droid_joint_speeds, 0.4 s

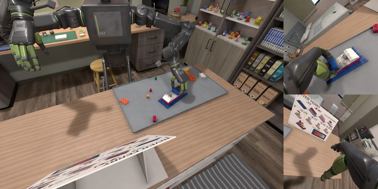R joints 89 57 -56 111 -108 98 -133, 485 -261 1116, 0 0 -100, 100 0 0, 96, tips 15 -12 123, 21 106 124, 4 106 125, -13 107 122, -28 104 102. L joints 58 69 -71 114 36 -74 79, 485 363 861, 4 3 -100, -88 -46 -5, 42, tips 16 -20 124, 23 -77 126, 6 -77 125, -10 -43 56, -22 -42 51. Torso joints 392. Base. Camera 1009 51 1390, -69 13 -71, 17 99 1

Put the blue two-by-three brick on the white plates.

[0.00, -0.01, 0.00, -0.01, 0.00, 0.00, 0.00, 0.00, 0.000, 0.000, 0.000, 0.000, 0.000, 0.000, 0.000, 0.000, 0.000, 0.000, 0.000, 0.000, 0.000, 0.000, 0.000, -0.04, -0.03, -0.02, -0.05, -0.05, 0.05, 0.02, 0.72, 0.000, 0.000, 0.000, 0.000, 0.000, 0.000, 0.000, 0.000, 0.000, 0.000, 0.000, 0.000, 0.000, 0.000, 0.000, 0.000, 0.000, 0.000, 0.000]
